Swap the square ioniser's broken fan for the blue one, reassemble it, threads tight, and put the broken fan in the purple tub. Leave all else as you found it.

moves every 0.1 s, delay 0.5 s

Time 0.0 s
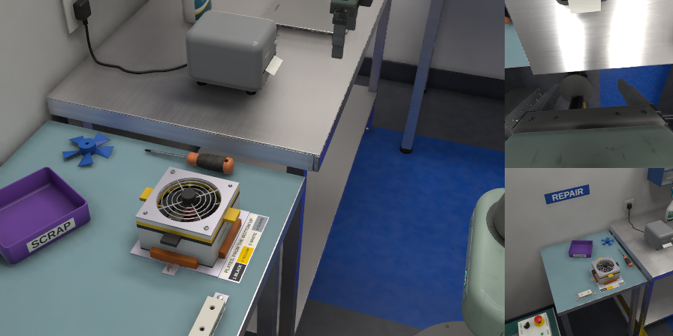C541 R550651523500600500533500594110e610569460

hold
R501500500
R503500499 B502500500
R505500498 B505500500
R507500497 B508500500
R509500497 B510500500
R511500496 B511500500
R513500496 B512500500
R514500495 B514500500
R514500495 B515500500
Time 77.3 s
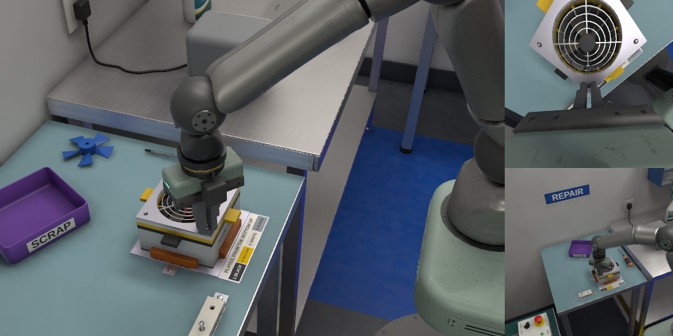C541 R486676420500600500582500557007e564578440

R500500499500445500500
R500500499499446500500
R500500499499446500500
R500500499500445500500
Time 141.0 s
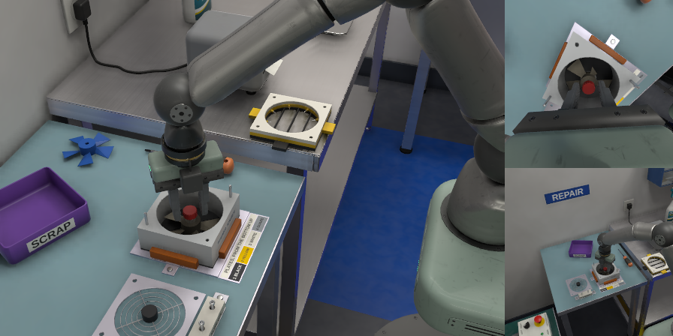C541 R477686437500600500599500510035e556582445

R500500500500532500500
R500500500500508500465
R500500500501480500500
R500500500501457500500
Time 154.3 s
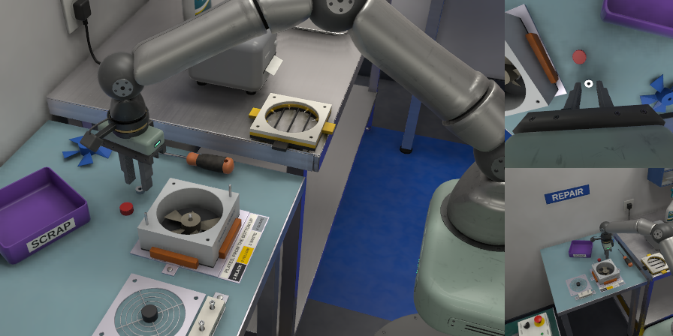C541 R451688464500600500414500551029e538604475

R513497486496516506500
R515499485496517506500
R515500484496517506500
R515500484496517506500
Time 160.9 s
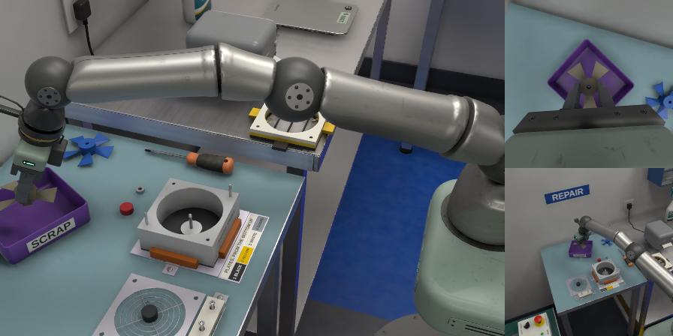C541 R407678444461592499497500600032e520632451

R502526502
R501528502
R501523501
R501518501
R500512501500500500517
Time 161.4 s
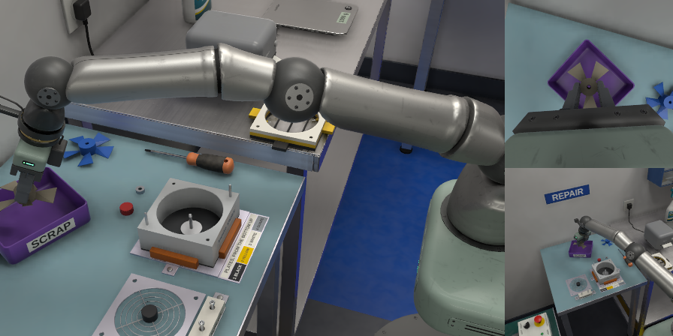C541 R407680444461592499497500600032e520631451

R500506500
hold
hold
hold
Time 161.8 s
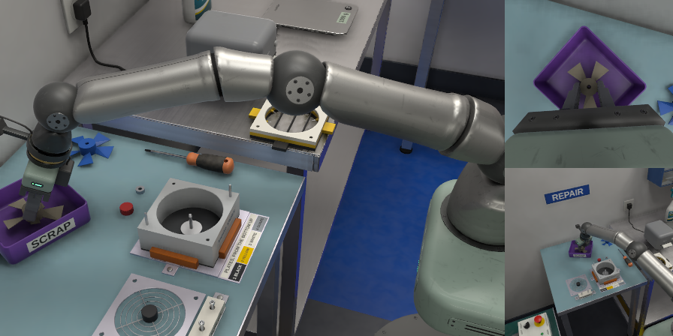C541 R408690445461592499497500600032e520630453

hold
R500488500
R500476502
R503472511500502499500
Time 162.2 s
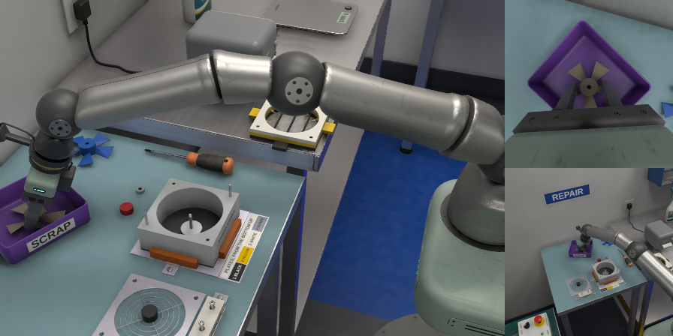C541 R408693445461592499497500600049e520631454

R505478523500504498500
R508488536500505498500
R510497543499506497504
R510501546499507496500
R510502546500507496500
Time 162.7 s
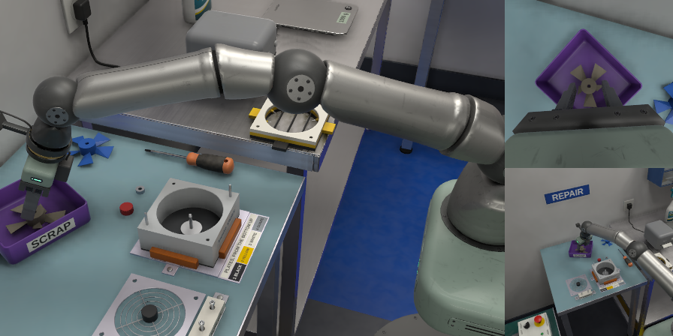C541 R408686446461592499498500600049e521629453

R511502547500507497500
R511501547500507497500
R510501546500507497500
R509503542500506497500
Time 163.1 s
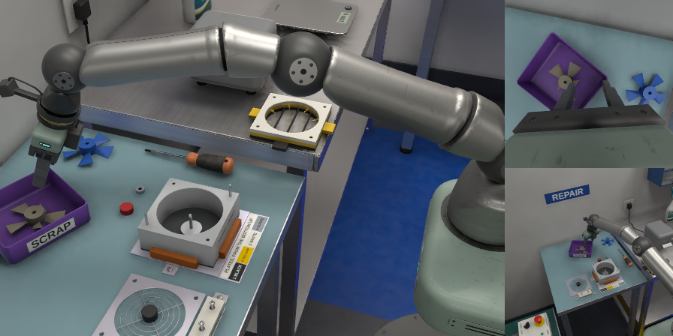C541 R412682464466594502508501600053e523626462

R507510531500505497500
R504515518
R502511508
hold
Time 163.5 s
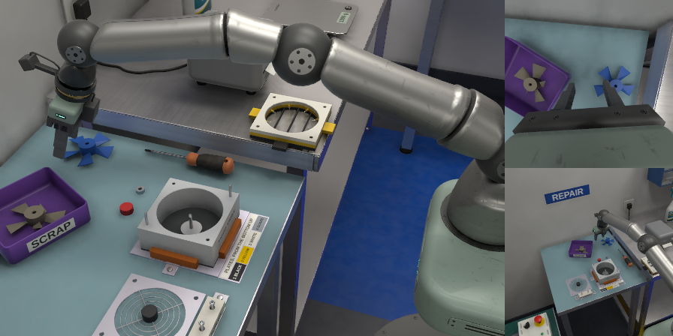C541 R417682485470595505518500598053e524627470

hold
hold
R500500500
hold
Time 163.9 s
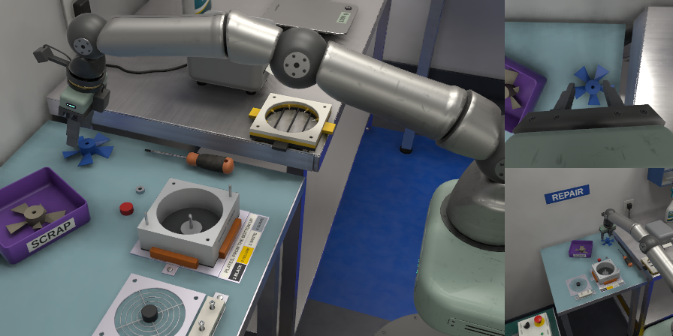C541 R419687494473596506522500597053e523631474

hold
R504500501499501499500
R508500502499501498500
R506500501
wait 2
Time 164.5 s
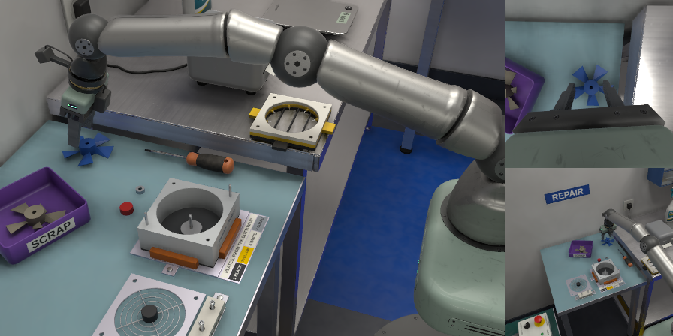C541 R419687494473596507522500597053e524631474

hold
hold
hold
hold
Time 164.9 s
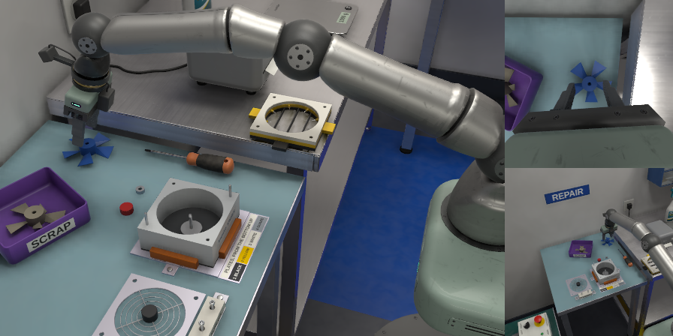C541 R421687495475597506523500597053e525628475

R500509501
R499517501
R499517501
R500512500
R501506500
R500502500
hold
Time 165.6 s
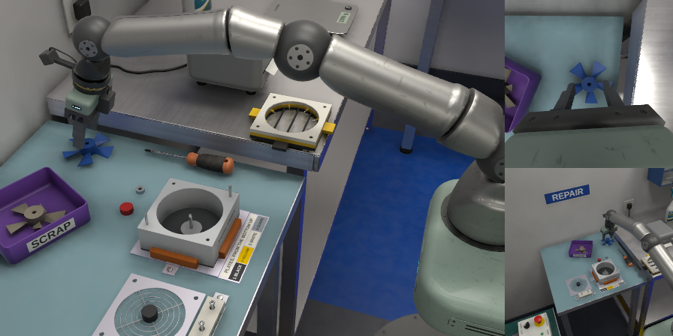C541 R421690495475597506523500597053e525629475

R500501500500500500460
R500500500500500500460
R500500500500500500462
hold
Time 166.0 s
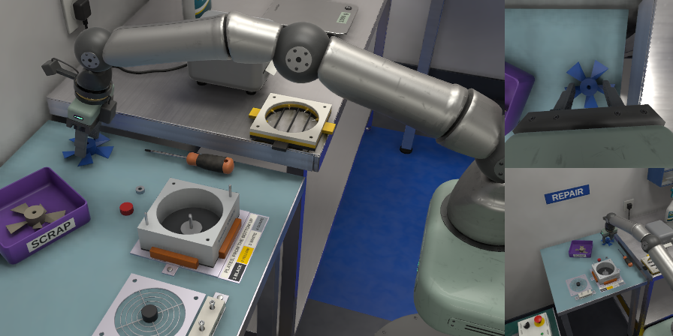C541 R421694495475597506523500597053e524630476

hold
hold
R500486500
R501473499
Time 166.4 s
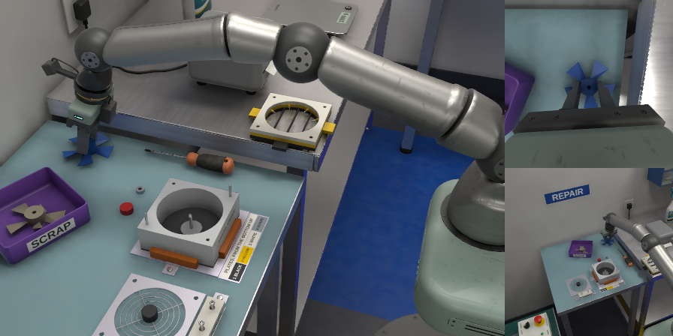C541 R421694495475597506523500597033e524630476

R503467497
R507470493500499500500e508480501
R516476483500497500500e519461503
R525484474500495500500
R532488467500495500500
R536489465500495499500
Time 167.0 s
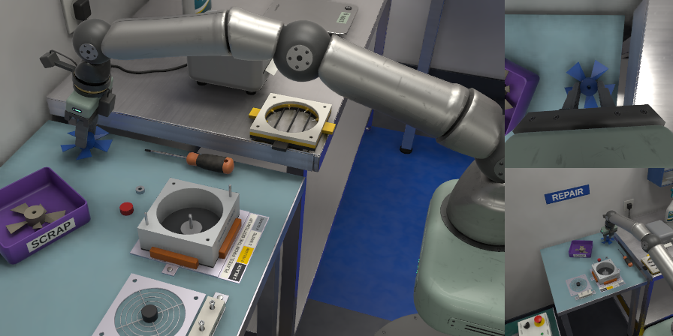C541 R421686495475597506523500597033e525627475

R537488463499494499500
R536488462499493499500
R536490463500494500500
R537492463500494500500
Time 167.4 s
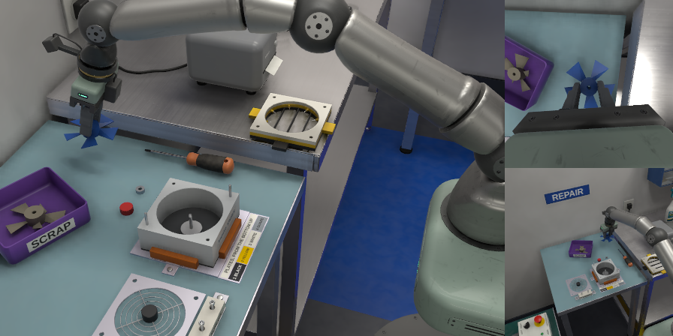C541 R428678488474596505519500598033e532612475

R537495462500494499500
R537497462500494499500
R537499462500494499500
R537500462500494500500
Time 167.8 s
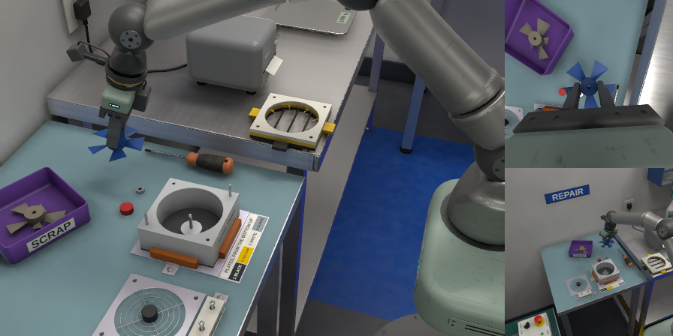C541 R443672472474597503510500599033e546593471

R534502465500494500500
R531505469499495499500
R520513479499497499500
R508522492
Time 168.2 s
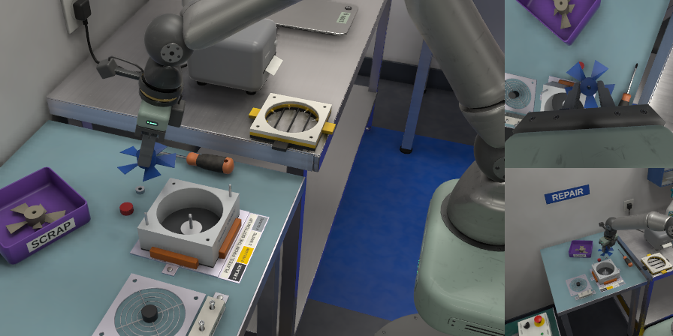C541 R460670455474596501501500600033e559581465

R501519499
R500508500
hold
hold
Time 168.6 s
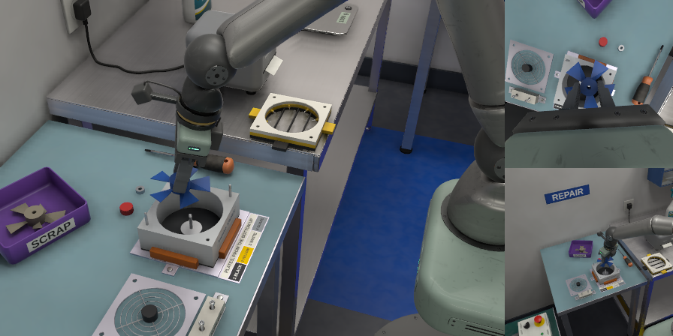C541 R476672438474597498492500600033e570574458

hold
hold
hold
R500504500
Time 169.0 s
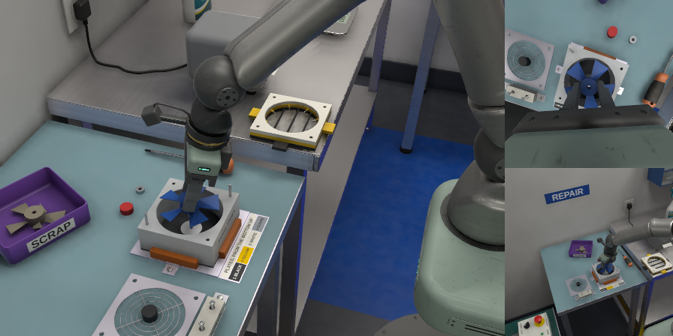C541 R477678437474597498492500600033e568575458

R500509501
R500510501
R499508500
R500508500e495503504
R500509500
R500511500
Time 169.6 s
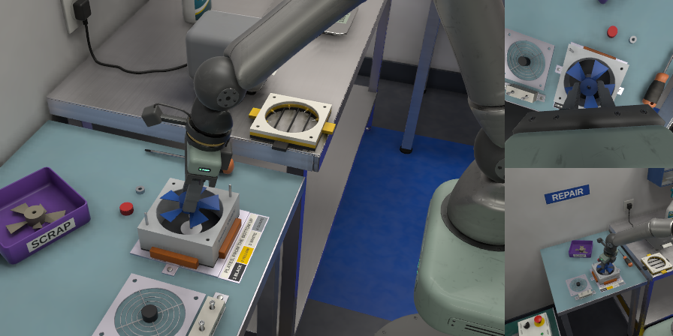C541 R477679437474597498492500600033e567576458

R500513500
R500513500
R500511500
R500508500
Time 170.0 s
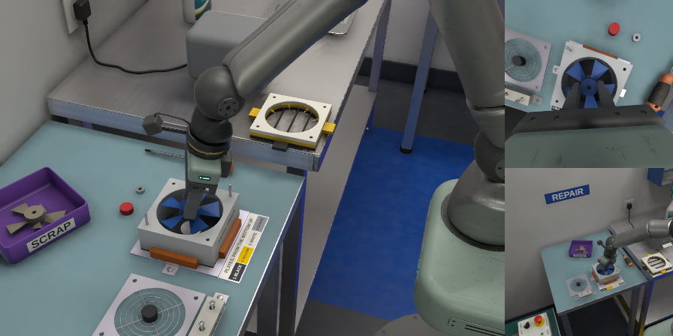C541 R477682438474597498492500600033e565577459

R500506500
R500503500
hold
hold
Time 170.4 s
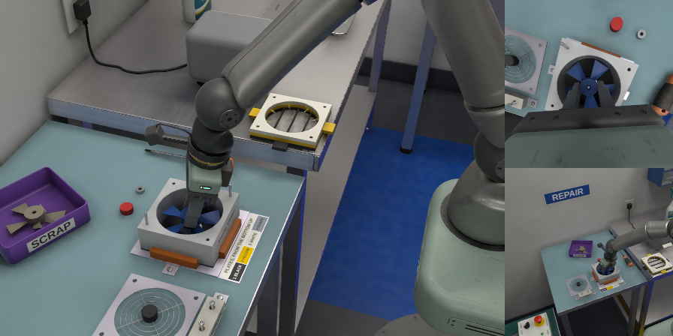C541 R477688438474597498492500600033e563578459

R500500500500499500516
hold
hold
hold
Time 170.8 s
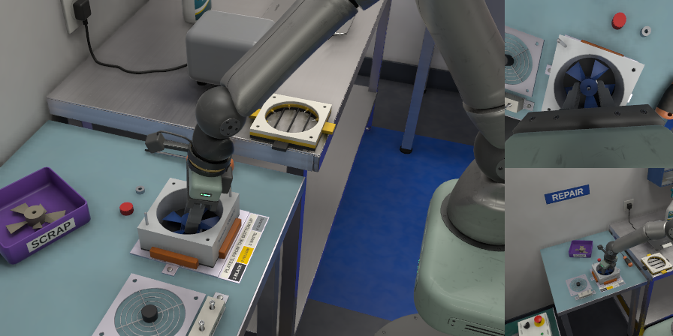C541 R477691438474597498492500600033e561579459

hold
hold
R500486500
R499472501
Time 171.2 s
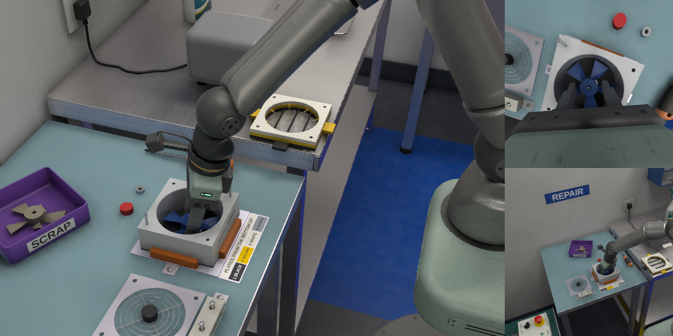C541 R477691438474597497491500600049e561579460

R496462504500500499500
R491461509501498498500
R480474520502494494500
R470490530502491491484
R465500536502491490500
R466501536502490490500
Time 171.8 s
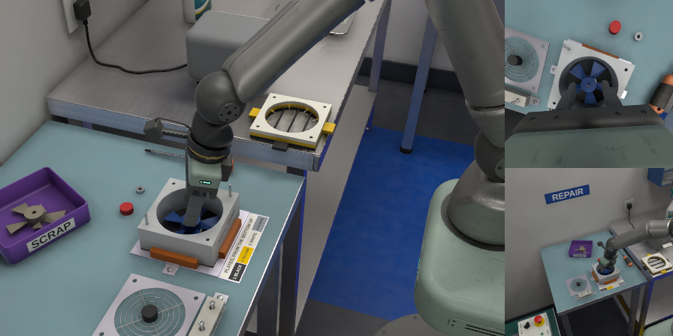C541 R476680438475597497491500600049e566576460

R467505535502490490500
R469511533502490490500
R478525522502494494500
R489539510
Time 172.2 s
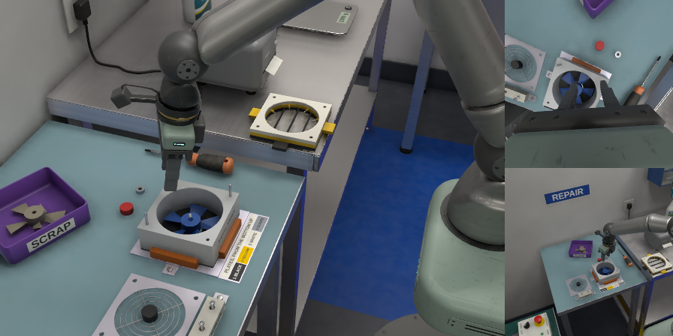C541 R467673448484599498481499598032e561580464

R497537504
R499530501
R500517499
hold
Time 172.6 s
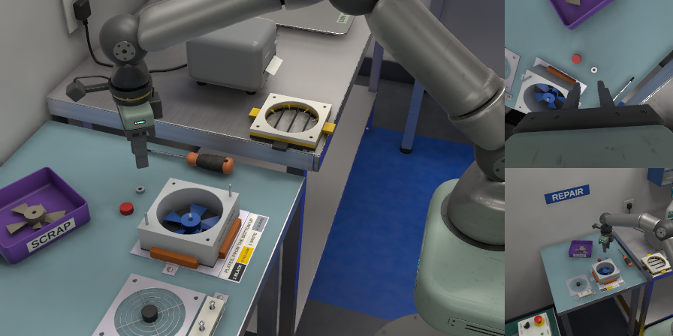C541 R452679463501600499467501594033e540600471

hold
hold
hold
hold
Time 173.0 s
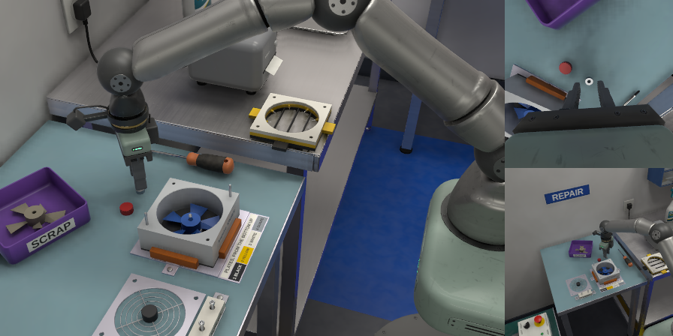C541 R451691464500600500467500594033e537604472

hold
R500507501
R500513502
R500513501e497507505
R500509500
R500505500
hold
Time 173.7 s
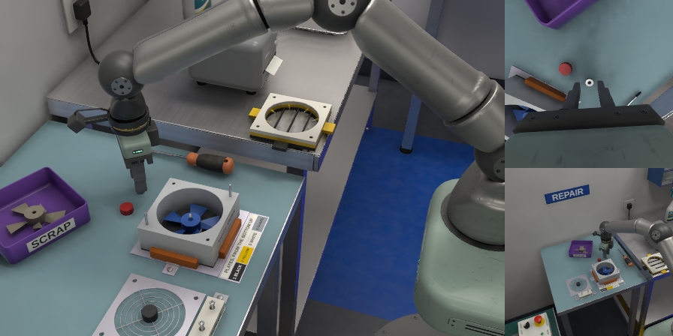C541 R451692464500600500467500594033e537604472

hold
R500500500500500500468
hold
hold
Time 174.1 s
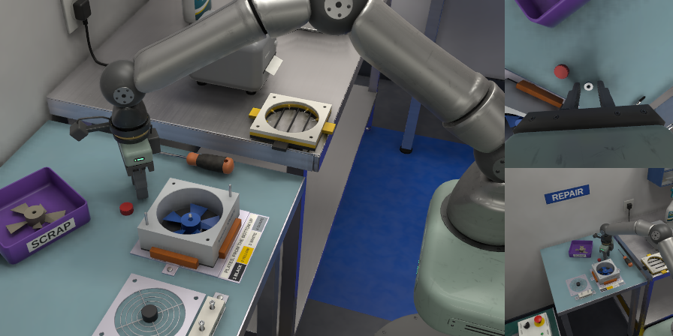C541 R451697465500600500467500594033e536607473

hold
hold
hold
R500486500
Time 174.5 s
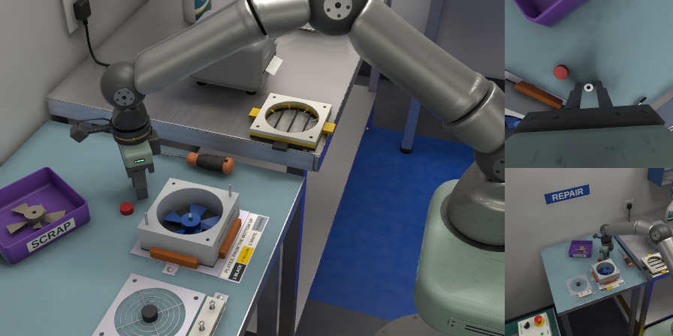C541 R451697465500600500467500594016e536607473

R500471500
R500459500
R501456499500499500500
R505462495500496500500
R510473490500493499500
R516486483500489499500
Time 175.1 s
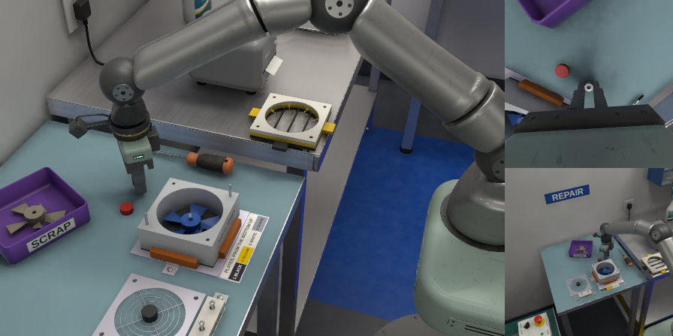C541 R451691465500600500467500594015e537604473

R520494478500484500500
R522498477500482500500
R523500476500482500500
R524500475500482500500
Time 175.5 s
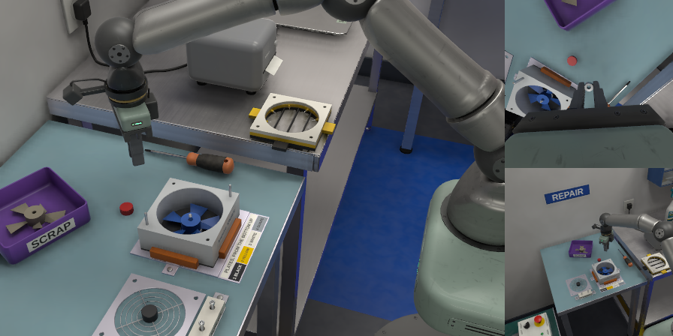C541 R454675463500600500461500592015e542598471

R524500475500482500500
R524501476500482499500
R522502477500482499500
R518508481500482500500
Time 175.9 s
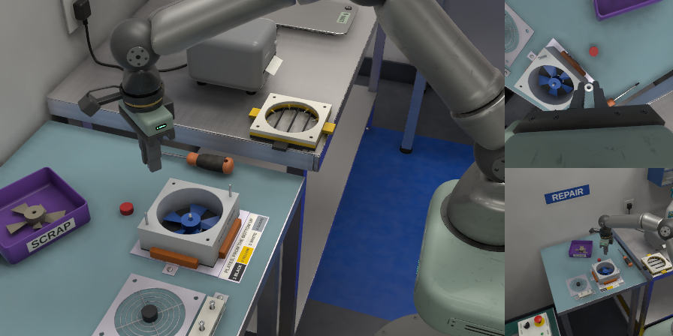C541 R462673454500600500442500581015e547592470

R513514486499482500500
R507521493499483499500e495505508
R503523497500486500500e491508509
R501515499500492500500e495505505
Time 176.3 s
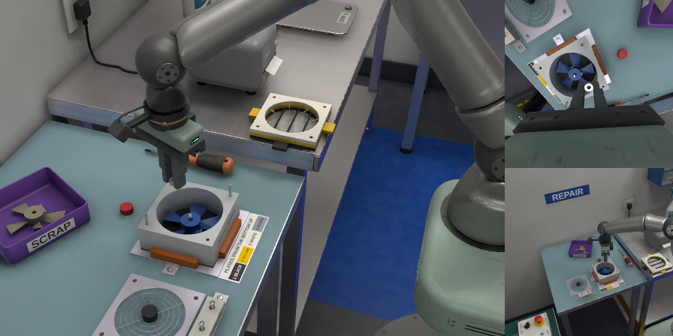C541 R473674442500600501419500559015e555585467

hold
R500500500
hold
hold
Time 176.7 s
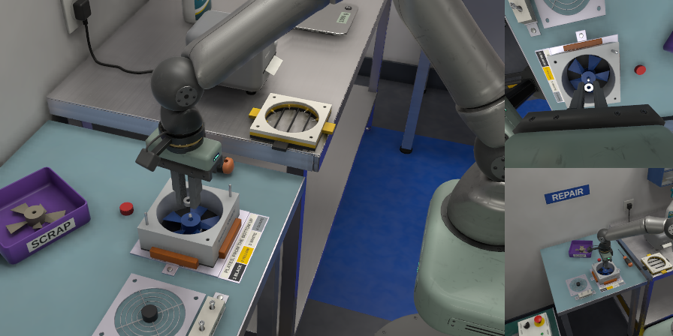C541 R477681438500600500408500539015e555586468

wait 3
R500504501
R500507501
R499507501
R500505500
R500506500
R500507500
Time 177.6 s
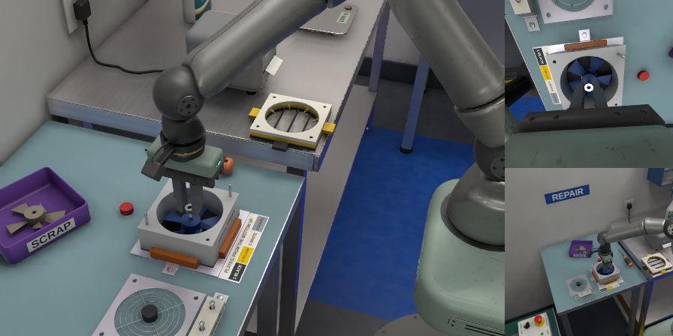C541 R477683437500600500406500535015e553587470

R500506500
R500505500
hold
hold
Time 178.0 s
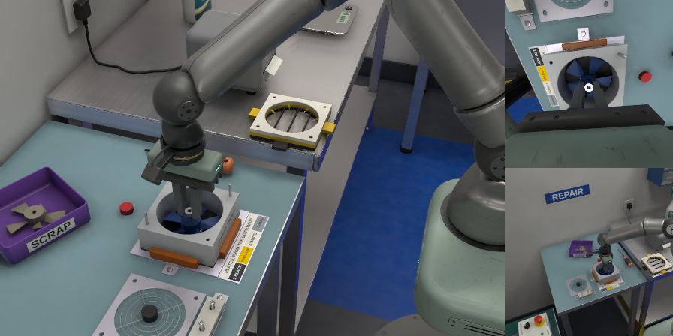C541 R477686438500600500406500535015e552588470

hold
R500500500500500500513
hold
hold
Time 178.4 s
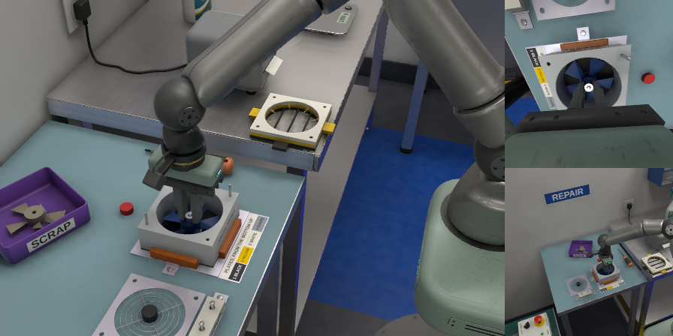C541 R477688438500600500406500535015e551589470

hold
hold
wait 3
R500486500
R498471500500499500500
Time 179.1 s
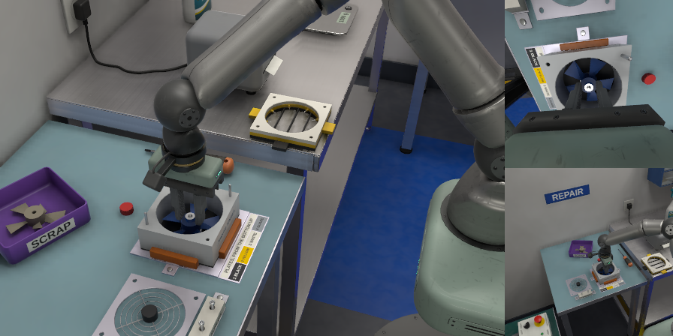C541 R477689438500600500406500535028e551589470

R490464504500497500500
R478467510500494500500
R465480517500490500500
R455494520500487500511
R451502521500486500500
R454506520500486501500
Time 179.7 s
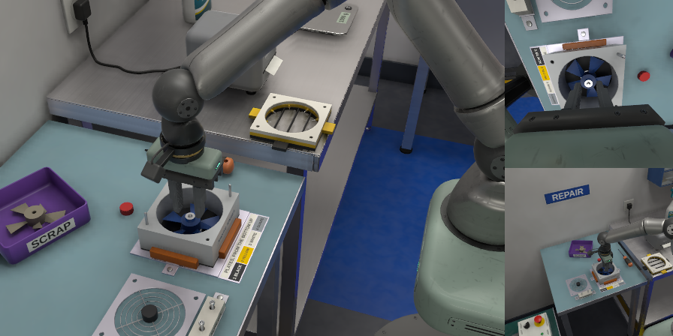C541 R477682438500600500406500534028e553587470

R466522516500485501500
R480538509501485500500
R491539504501488500500
R497531500500487501500
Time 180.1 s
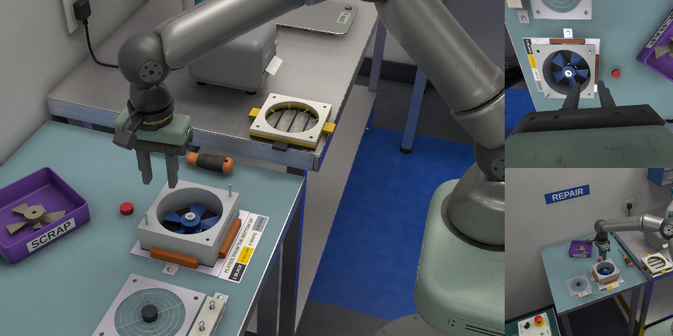C541 R463673444500600500402500521039e546593471

R500517500500472501500e497510511
R501506500500459500500
R500501501500471500500
R500500500500489500500
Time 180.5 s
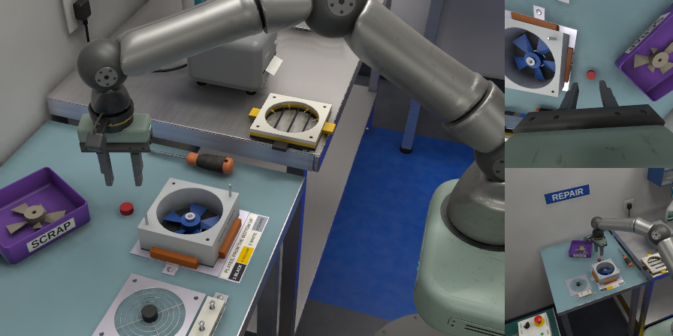C541 R448682451501600500400501499039e534608472

hold
hold
hold
hold
